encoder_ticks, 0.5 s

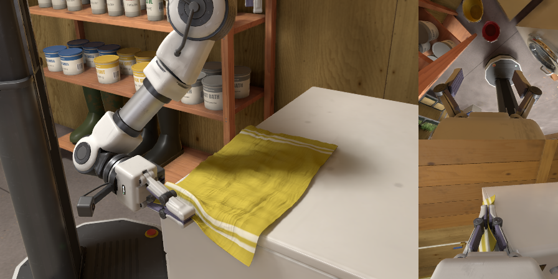R joints 51 27 96 -151 -113 124, 246 -588 851, 61 -78 -12, -8 9 -99, 2. L joints 115 0 95 0 -20 0, 564 247 987, 0 0 -100, 0 -100 0, 96. Torso joints 845. Camera 214 -1146 1252, 12 89 -44, 99 -16 -4
2624,2353,3140,332,768,3464,2,3359,2047,3128,2047,1819,2050,96,845

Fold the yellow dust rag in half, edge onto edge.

2654,2357,3178,349,767,3309,0,3358,2047,3128,2047,1819,2050,96,845
